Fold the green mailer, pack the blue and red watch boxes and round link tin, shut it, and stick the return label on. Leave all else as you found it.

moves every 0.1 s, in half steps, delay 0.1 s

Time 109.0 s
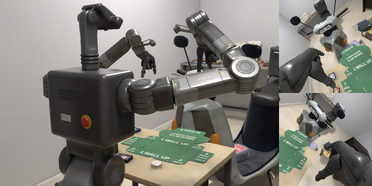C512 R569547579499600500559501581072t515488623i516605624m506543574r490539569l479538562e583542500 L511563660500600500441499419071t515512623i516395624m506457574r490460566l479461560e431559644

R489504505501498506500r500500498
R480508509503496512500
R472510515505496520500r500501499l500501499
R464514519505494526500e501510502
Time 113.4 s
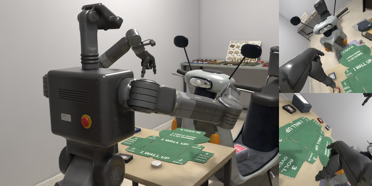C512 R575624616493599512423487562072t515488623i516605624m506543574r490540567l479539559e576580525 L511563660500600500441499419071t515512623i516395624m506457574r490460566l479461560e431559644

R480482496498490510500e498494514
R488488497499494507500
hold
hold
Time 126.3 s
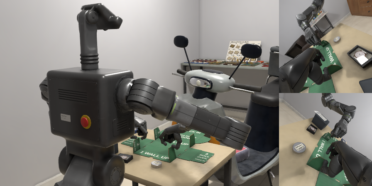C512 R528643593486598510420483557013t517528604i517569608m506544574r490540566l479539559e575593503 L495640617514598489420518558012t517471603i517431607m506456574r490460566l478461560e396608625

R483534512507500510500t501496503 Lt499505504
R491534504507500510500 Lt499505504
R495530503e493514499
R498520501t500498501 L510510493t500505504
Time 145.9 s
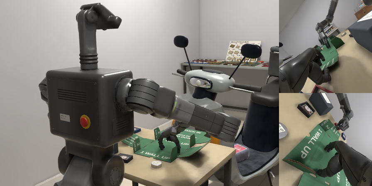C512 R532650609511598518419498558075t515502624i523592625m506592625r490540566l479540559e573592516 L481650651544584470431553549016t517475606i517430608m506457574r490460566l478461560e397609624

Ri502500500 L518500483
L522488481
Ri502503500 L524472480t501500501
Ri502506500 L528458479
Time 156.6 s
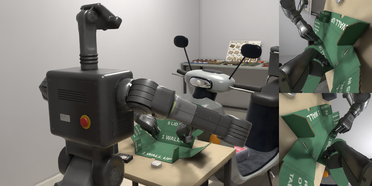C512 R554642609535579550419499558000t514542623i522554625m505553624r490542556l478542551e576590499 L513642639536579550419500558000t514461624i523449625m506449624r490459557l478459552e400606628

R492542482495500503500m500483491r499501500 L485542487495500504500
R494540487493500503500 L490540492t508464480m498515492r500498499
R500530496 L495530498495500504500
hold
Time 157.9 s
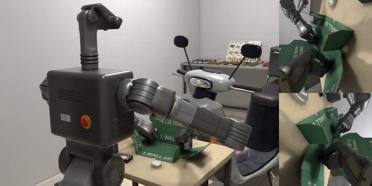C512 R553648606534581548419500558002t513539624i522556626m505556624r489543556l478542551e576592498 L510648637534581548419500558002t513464624i523446626m507447624r490457556l478459551e399608626

R497486497t501490500i501509499m500510500r500497503l501498504 L498486496t501510500i500486500m500489501r500502504l500500503
R488466483498500501500m501508501r500498506l500499503 L486466484498500501500t501508500i500490499r500501503l500501503
R479448468t501493500r500499504l501498505 L476448471497500503500m499493501r500502506l501502505
R472442458496500502500r500500503l500500503 L466444460497500503500r500501504l500501503
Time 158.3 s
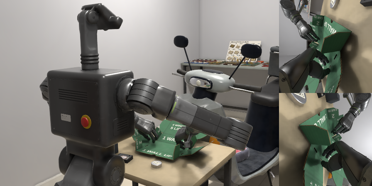C512 R552644604534581547419500558019t514531624i523565625m505564625r490541560l478540554e577589495 L509643635534581547419500558020t514472624i523435625m507437625r490458559l478459554e397606627

R467448451495500504500r500500502l500500503 L461450454496500502500i501500500r500500504l500500503
R463462449495500504500r500500502l500500502 L458464451495500503500m500499500r500500503l500500502
R461476443495500503500r500500502 L456476448495500504500
R460492441495500503500r500500502l501500501 L455492446495500504500t500499500r500500502l501500501
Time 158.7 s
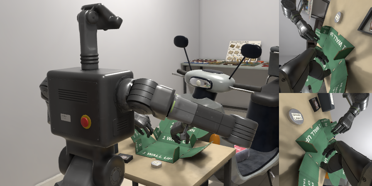C512 R544634594532584545419500558022t515528624i523565625m506565625r490541563l478540558e578585487 L501634625532583545419500558022t515472624i524435625m506435625r490459564l478460558e390604627

R461504443495500504500r500500502l501500501 L456504448495500504500r500500502l501500501
R474506463 L472506467495500503500
R490502487498500501500r500500501 L490502487
Rm501501500l500499501 Ll500501501
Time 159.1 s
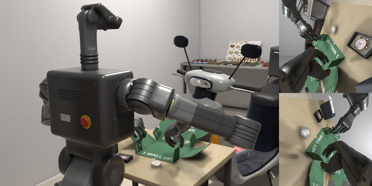C512 R538635584530585543419500558022t515528624i523566625m506565625r490541565l478540559e577584482 L493635616531585542419500558021t515472624i524435625m506435625r490459566l479460559e386604625

hold
R501500502
hold
hold
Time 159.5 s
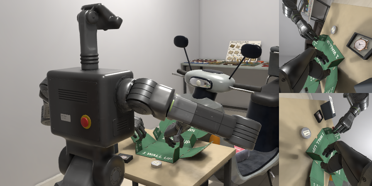C512 R538635584530585542419500558022t515528624i523566625m507566625r490541566l478539560e577584482 L494635616530586542419500558021t515471624i524435625m506435625r490459566l479461560e386604625

R501500502 L499500503
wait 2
L500498500
hold
R497506499t500504500i501496500m500496500 L501506497502500499500t500496500i500504500m500505500
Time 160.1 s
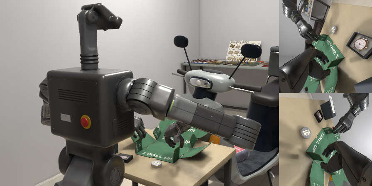C512 R538635584530585542419500558022t515528624i523565625m507566625r490541566l478539560e577584482 L494635616530585542419500558021t515471624i524435625m506435625r490459566l479461560e386604625

R496518502502500499500 L501518497
R495524503m500495500 L501524497502498499500t500496500i500504500m500505500
R496516502t500503500i500496500m500495500 L500518500t500497500i500504500m500505500
R500510500i500496500m500495500 L500510500t500497500i500504500m500505500
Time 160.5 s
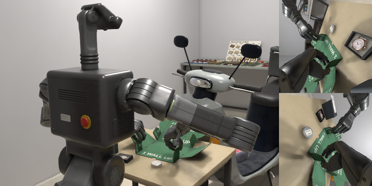C512 R537639585531585543419500558013t515532624i524561625m507560625r490541566l478539560e576587482 L494639616531585543418500558012t515467624i524440625m506440625r490459566l479461560e385606623

R500506500t500503500i500496500m500495500 L500504500t500497500i500505500m500505500
Rt500503500i500496500m500495500 L500502500t500496500i500505500m500505500
R498502501i500496500m500495500 L500502500i500505500m500505500
Rt500503500i500495500m500495500 L500502500t500496500i500505500m500504500
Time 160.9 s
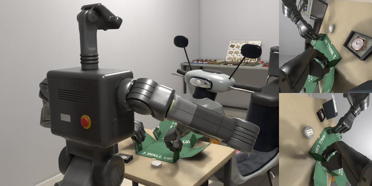C512 R538640585531585543419500558005t515536624i524556625m507554625r490541566l478539560e576587482 L494640616531585543418500558002t515463624i524446625m506447625r490459566l479461560e385606623

R500502500t500503500i500495500 L498502501t500499500m500501500
Rt500501500i499496500m500499500 L498504501t502486495i498506497m499506496r500500498l500499499
R500502500t501513495i498495497m499494496r500500499l501500499 Lt504471486i496512493m499512492r500500497l501500497
R502502504495500503500t503527488i496489494m498487492r500500497l501500497 L503502503495500504500t506462478i495517490m498517489
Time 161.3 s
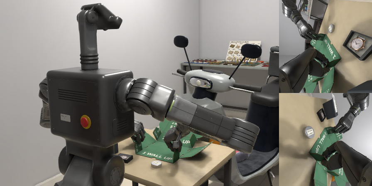C512 R538640585531585543419500558000t515537624i524552625m507552625r490541565l478539560e576587482 L494640616531585543418500558000t515461624i524448625m507449624r490459565l479461559e385606623

R506498508484500509500t505537480i496484491m498482489 L508498507487500510500t506464479m497516490r500500497l501500497
R511494515477500517500t505535481r500500497 L513496514477500517500t505464480i496517492m496517490r500500497l501500497
R514494520472500520500i497483492r500500497l501501497e513484547 L515496519472500520500i496518492
R514496522470500520500t506534481m498482489e511488552 L518498520468500521500r500500497l500500498
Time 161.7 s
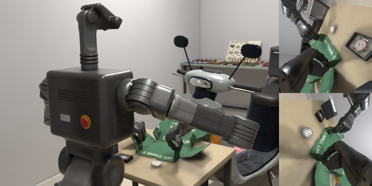C512 R539640587521593530419500558000t514540623i522552624m506551624r490540562l479539556e578585489 L496640617522593531418500558000t514460623i523448625m506449624r491460561l480461555e392604627

R514498522469500523500r500500497e506494552 L518500520469500523500
R514500522471500522500i495484492r500501497l500500498 L516502521471500522500t506465480r499500497l500499498
R517504523473500519500 L517506523473500519500
R517508523478500514500r500501497l500500498 L516510526479500516500
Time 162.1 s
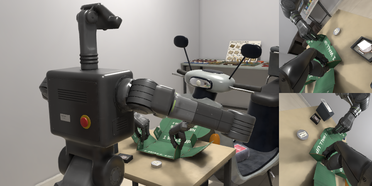C512 R541639590506599510418499558000t515539623i525551625m506551624r490541558l479540553e579584500 L499639620508599510419500558000t514460623i523448625m506449624r490460558l479460553e402602631

R517512523484500509500 L516514526485500511500r500499498l500499499
R516518521491502504500 L515520524492500506500
R519524522i494485492r500501499l500501499 L514526525
R520532519499500498500 L514532525m498518489r500499499l500499499
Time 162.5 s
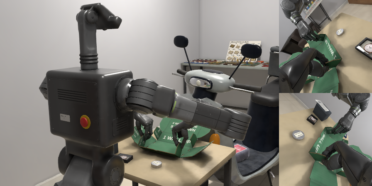C512 R544640595501600503419499558000t515540623i525551624m506552625r490542557l479540552e578586507 L502640624503600503419501558000t514460623i524448625m506448625r490459557l479459552e408601632

R520536519501500497500 L514538525503500501500
R515540519505500496500i498483492m498480488r499501499l500501499 L512542521506500499500
R511542515506500493500 L505544515507500497500t507466481m497520488r500498499
R507534506506500493500 L502536508507500497500
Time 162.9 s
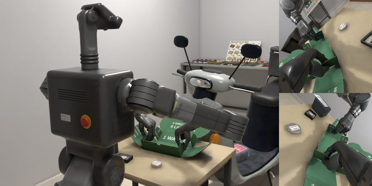C512 R548646599503600506419499558000t514540623i522551625m506552626r490543556l478541551e577588510 L506646629504600505418501558000t513459623i524448625m507448625r490458556l478458551e410603631

R502522499
Rm498479486
hold
hold
R499506498t502518493i498492497m499489494 L498512501
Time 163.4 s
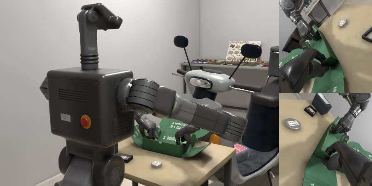C512 R548648600504600507419499558000t514540623i523551625m506552626r489543556l478542551e576589510 L506647630505600506418500558000t514459623i524448625m507448626r490457556l478458551e410603631

R500504500500500500500t500501500i500499500m501500500 L499516503
R498500501t500499500i500501500m501501500
R499496498t500499500i500502500m501502500
R499494498t500499499i500502499m500502499 Lt508466481m497521486
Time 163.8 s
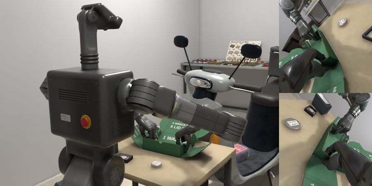C512 R548648600504600507419499558001t514537624i523553625m507554626r489543556l478542551e576589510 L506648630505600506418500558000t514459623i524448625m507448626r490457556l478458551e410604631

R500494500t500498499i500503499m500503499
R498494501t501491500i500509500m500511499r500499504l501499503
R501490502502500499500t501490501i501510501r500499503l500499503
R512478517508500494500t501494501i501508501r500498507l501498506
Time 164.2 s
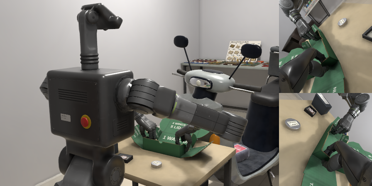C512 R548647600504600507419499558012t514532623i523559625m507561625r490542557l478541552e576589510 L506648630505600506418500558000t514460623i524448625m507448626r490457556l478458551e410604631

R524468533517500488500r500499504l500499503
R529476544528500479500
R532490545534500473500i500501500r500500502l500500502e501498493
R534498546533500476500e499502498
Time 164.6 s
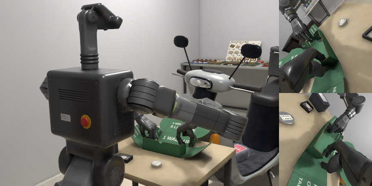C512 R553642608515596522418500558022t515529624i524565625m507565625r490541562l478540556e577588510 L506648630505600506418500558000t514460623i524448625m507448626r490457556l478458551e410604630

R538498549528500480500r500500502
R532502545517500488500r500500502l501500502
R526504537
R512502521r500500502
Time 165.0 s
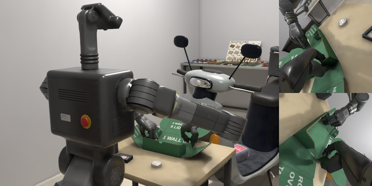C512 R561642618526589537418500558022t515529624i524565625m507565625r490541565l478539559e575589513 L506648630505600507418500558000t514460623i524448625m507448626r490457556l478458551e410604630

hold
hold
hold
Lt509467482m497522485
hold
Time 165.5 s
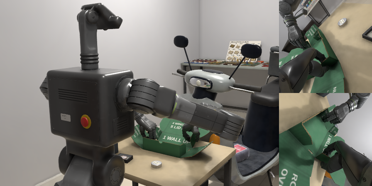C512 R562643620526589537418500558022t515529624i524565625m507565625r490541566l479539559e575589514 L506648630505600506418500558000t514460623i524448625m507448626r490457556l478458551e410604630

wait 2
R498500496t500503500i500495500m500495500
R497502495500502500500
Rt500503501i500495500m500495500
R497500499t500503501i500495500m500495500
R498500501t500503500i500495500m500495500
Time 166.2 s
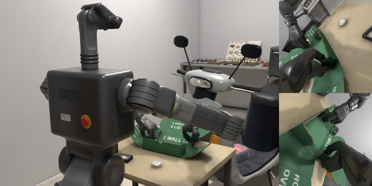C512 R562643619526589537419500559014t515531624i524560625m507560625r490541566l479539559e575589513 L506648630505600507418500558000t514460623i524448625m507448626r490457556l478458551e410604630

R498502501t500505500i500495500m500495500
R500502500t500506500i500495500m500495500
R500502500i500495500m500495500
Rt500505500i500495500m500496500
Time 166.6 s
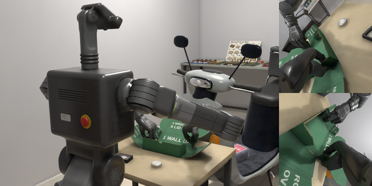C512 R562644619526589537419500559002t515537625i524554626m507554626r490541566l479539559e575590514 L506648630505600506418500558000t514460623i524448625m507448626r490457556l478458551e410604630

R497500499t500507498i499497499m499497499
R499502498t502523490i497490495m499491494r500500498l500500498
Rt505535481i496484492m498484490r500500497
Rt506538478i495481490m498482488l501500497
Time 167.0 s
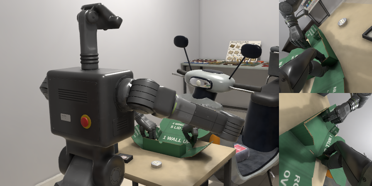C512 R562644619526589537419500559000t515540624i523552625m507552625r490541565l478539559e575590514 L506648630505600507418500558000t514460623i524448625m507448626r490457556l478458551e410604630

R497500499m498481489r500500497
Rr500500497l501501498
Rl501501498 Lm497522484
Ri494481490r500500497l500500498
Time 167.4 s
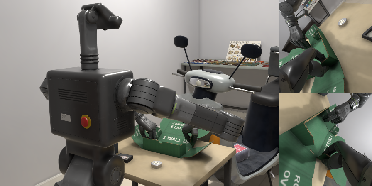C512 R562644619526589537419500559000t515540624i525552625m506552625r490541562l479540556e575590514 L506648630505600507418500558000t514460623i524448625m507448626r490457556l478458551e410604630

R497502495505500496500l500500498
R491504484513500490500
R486506478519500485500r500501497l500501498
R482512475520500486500
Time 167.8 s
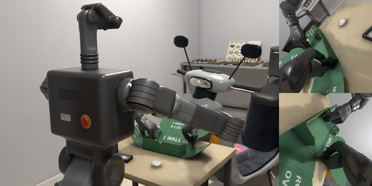C512 R561644618531585542419500559000t514540624i523552625m505552625r490540559l479540553e575591508 L506648630505600506418500558000t514460623i524448625m507448625r490457556l478458551e410604630

R482518475518500487500
R482522475515500489500r500501499l500501499
R480526476513500490500
R481530478509500491500
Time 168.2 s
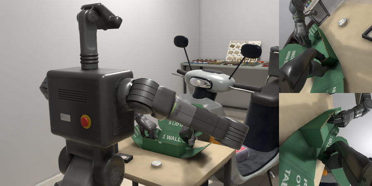C512 R559645615539574554419499559000t513540624i523552625m505552625r490542557l478541552e574594501 L506648630505600507418500558000t514460623i524449625m507448625r490457556l478458551e410604630

R484530479507498492500t508537479m499482489r500501499l500500499
R487532482507498492500
R489532485511500491500
R491528489515500489500
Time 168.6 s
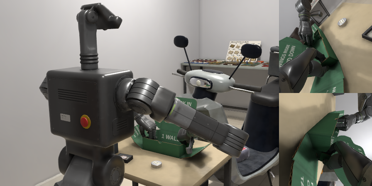C512 R557646612544565562419500558000t511540623i523552625m506551624r490543556l478542551e571599495 L506648630505600507418500558000t514460623i524449625m507448625r490457556l478458551e410604630

R490526493515500489500
R491524495511500491500
R492522497504500494500 Lt510467482i496516491m497523483
hold
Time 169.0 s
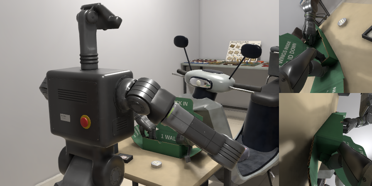C512 R556647612550553569419499559000t511540623i523552625m506551624r490543556l478542551e566606491 L506648630505600507418500558000t514460623i523449625m507448625r490457556l478458551e410604630

hold
hold
R494518496495502503500 L500504500t509470485m498520486
R493520494 L500502500t504486494i500507497m499510494
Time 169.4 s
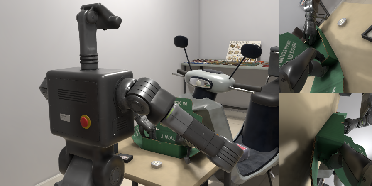C512 R556647612550552569419500559000t511540623i523552625m506551624r490543556l478542551e566606491 L506649630505600507419500558000t514460623i521449624m506448625r490457556l478458551e410604630

R493520494495502503500 L500500500t500501500i500499500m501500500
L500498500m500499500
Lt500501500i499498500m500498500
L501496502t500501500i500498500m500498500
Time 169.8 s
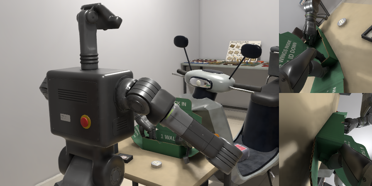C512 R556647612551553568420499560000t511540623i523552625m506551624r490543556l478542551e565607491 L506648630505600507419500558001t514463624i521447624m507447625r490457556l478458551e410604631

Lt500503500i500496500m500496500
L501494502t501510500i501489500m500488499r500502504l500501504
L500492500t501508501i502490501m499490500l500501503
L498486501r500502507l501502506
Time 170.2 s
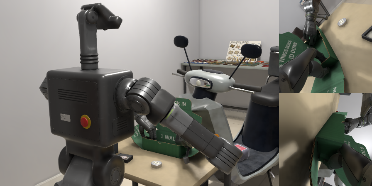C512 R556647612551553568420499560000t511540623i523552625m506551624r490543556l478542551e565607491 L506647630505600507418500558014t514468624i521440624m507439625r490458558l478459553e410603631

L498476501i502497501r500501504l500501503
L501464502r500500504l500500503
L500448500r500500502l500500502
L495434504498500496500r500500502
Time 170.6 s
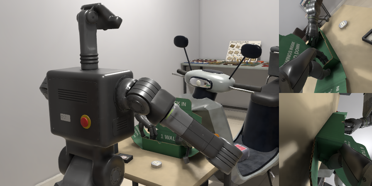C512 R556647612551553568420499560000t511540623i523552625m506551624r490543556l478542551e565607491 L506641630505600507418500558022t515472624i523435625m506435625r490459563l478460557e410601632

L479416525493504479500r500500502
L456414549487508462500l501500501
L434442563486510460500r500501501
L419476568486508465500
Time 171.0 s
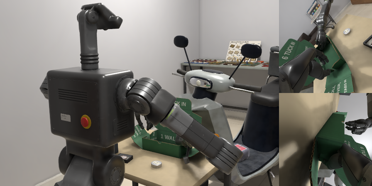C512 R556647612551553568420499560000t511540623i523552625m506551624r490543556l478542551e565607491 L500625636523597501422518560022t515472625i524435625m506435625r490459565l479460559e398598633

R496518495 L403500577485506472500
L398508580484504479500
L435506550491502489500
L477502517
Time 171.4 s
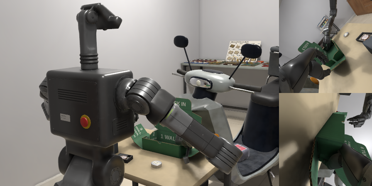C512 R556647612551553568420500560000t511540623i523552625m506551624r490543556l478542551e565607490 L482624651541591490430538560022t515472625i524435625m506435625r490460566l479460559e385598629

hold
hold
hold
hold
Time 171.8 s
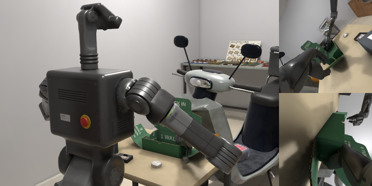C512 R556647612551553568420500560000t511540623i523552625m506551624r490543556l478542551e565607490 L481624652541591490430538560022t515472625i524435625m506435625r490460566l479460559e385598629

L501502502
hold
hold
L502500499
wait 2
